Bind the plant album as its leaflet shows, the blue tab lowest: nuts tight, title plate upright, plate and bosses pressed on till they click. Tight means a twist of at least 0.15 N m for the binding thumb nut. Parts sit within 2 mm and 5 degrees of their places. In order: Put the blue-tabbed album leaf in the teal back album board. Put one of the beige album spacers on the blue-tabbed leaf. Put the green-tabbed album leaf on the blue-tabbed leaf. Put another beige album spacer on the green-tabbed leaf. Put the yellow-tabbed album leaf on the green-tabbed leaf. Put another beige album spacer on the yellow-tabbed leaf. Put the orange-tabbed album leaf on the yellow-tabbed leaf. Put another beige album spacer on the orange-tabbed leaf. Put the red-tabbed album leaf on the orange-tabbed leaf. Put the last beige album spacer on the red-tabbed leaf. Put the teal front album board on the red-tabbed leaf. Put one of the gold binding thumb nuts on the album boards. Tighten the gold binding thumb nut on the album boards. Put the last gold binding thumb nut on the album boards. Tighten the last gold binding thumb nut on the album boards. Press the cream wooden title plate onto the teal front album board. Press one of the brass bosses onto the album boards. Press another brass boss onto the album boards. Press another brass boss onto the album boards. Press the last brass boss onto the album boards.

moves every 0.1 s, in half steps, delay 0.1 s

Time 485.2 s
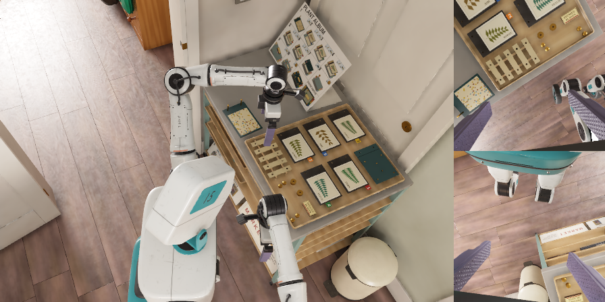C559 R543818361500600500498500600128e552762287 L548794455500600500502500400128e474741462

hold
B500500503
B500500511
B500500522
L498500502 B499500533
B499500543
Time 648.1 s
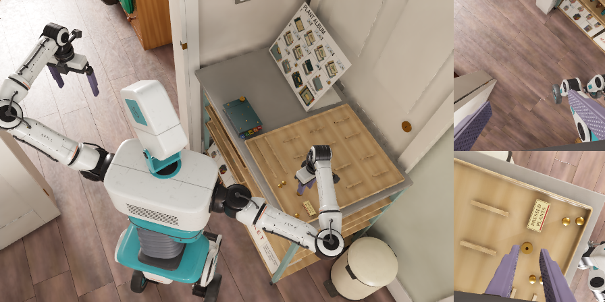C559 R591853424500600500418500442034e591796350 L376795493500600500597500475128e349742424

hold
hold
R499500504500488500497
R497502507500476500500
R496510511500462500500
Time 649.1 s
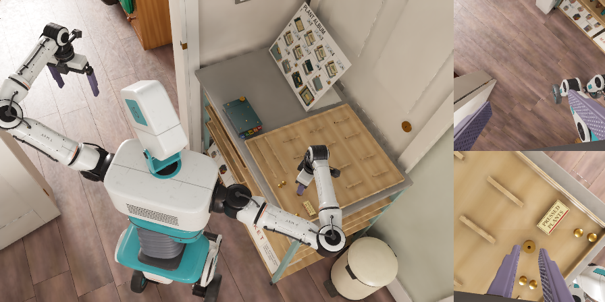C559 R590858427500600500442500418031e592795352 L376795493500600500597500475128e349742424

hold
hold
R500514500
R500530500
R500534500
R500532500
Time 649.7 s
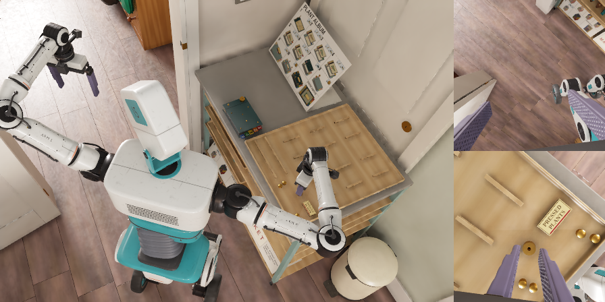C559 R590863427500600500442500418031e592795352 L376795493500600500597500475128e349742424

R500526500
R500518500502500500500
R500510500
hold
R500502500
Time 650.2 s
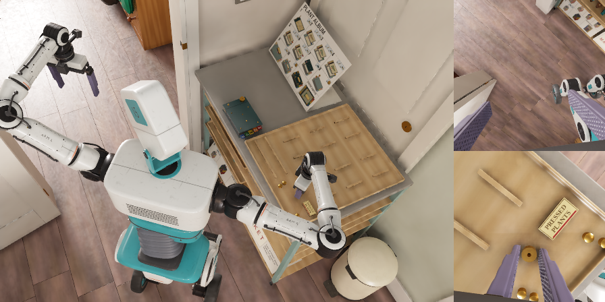C559 R590868427500600500442500418031e592795352 L376795493500600500597500475128e349742424

R500500500500500500482
hold
hold
hold
hold
hold
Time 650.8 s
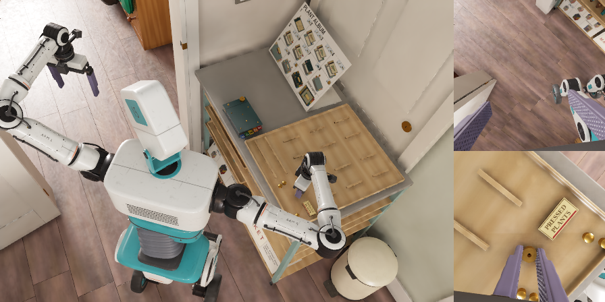C559 R590868427500600500442500418022e592795352 L376795493500600500597500475128e349742424

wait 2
R500478500
R497454505500496500500
R482442527500478500500
R462444554498456500500
R449462577498438500500
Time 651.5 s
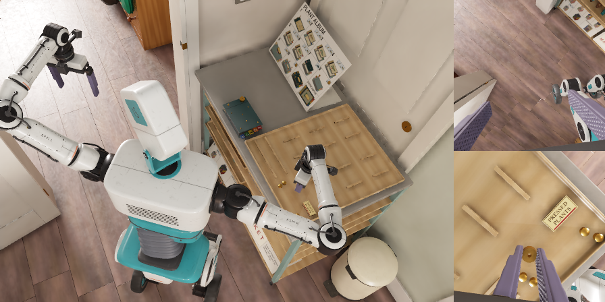C559 R586856433500600500457500410022e594795358 L376795493500600500597500475128e349742424

R443484588500428500500
R437498591500426500500
R437500591502426500500e511496610 Le500500500
R437500591502424500500e501492609
R437498591502424502500e491492611
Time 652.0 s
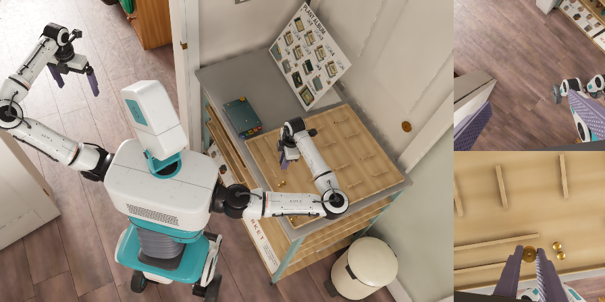C559 R569854458500600500526500404022e599794389 L376795493500600500597500475128e349742424

R437500591502426502500
R439500590502426500500
R439500590502426500500
R437500593502426500500
R437500593502426500500
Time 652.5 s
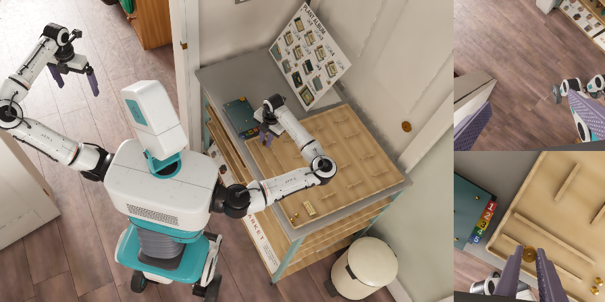C559 R552855483500600499583499445022e590794419 L376795493500600500597500475128e349742424

R437498591502424500500
R439498590502424502500
R439498592502426502500
R439500592504426499500
R439500592504426499500
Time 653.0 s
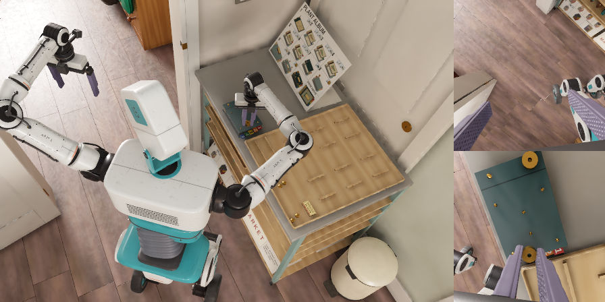C559 R534854508500600499599500514022e572794443 L376795493500600500597500475128e349742424

R441498590502428500500
R446498583502432500500
R459498565504446499500
R474500542504466499500
R489500522502484500500
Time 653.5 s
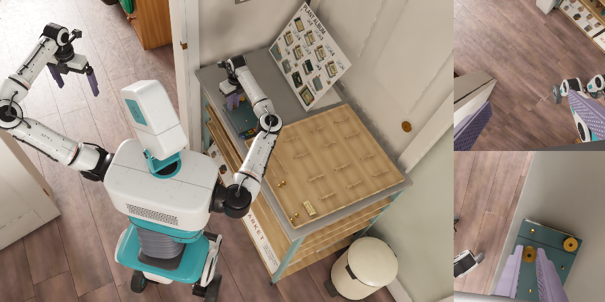C559 R521854527500600500577500563022e548792457 L376795493500600500597500475128e349742424

hold
hold
hold
hold
R492500511
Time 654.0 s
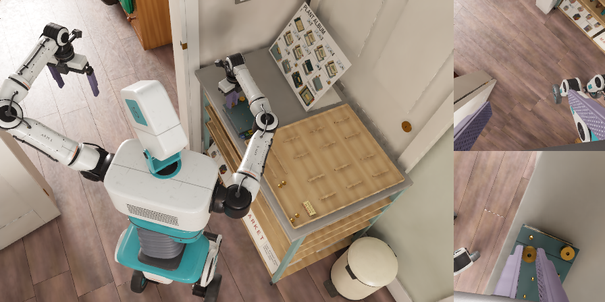C559 R521854527500600500576500565022e547792457 L376795493500600500597500475128e349742424

R483500521
R483502519
R488504514
R495508509
R499512504
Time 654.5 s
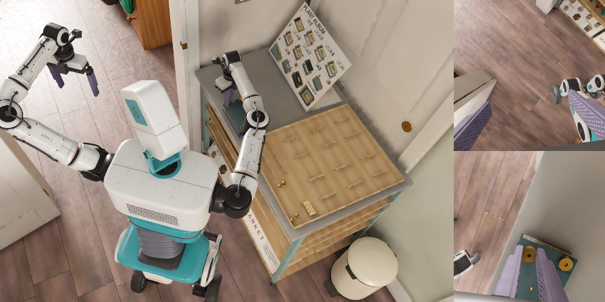C559 R517855532500600500576500565022e539792460 L376795493500600500597500475128e349742424

R500514500
R500514498
R500510500
hold
hold
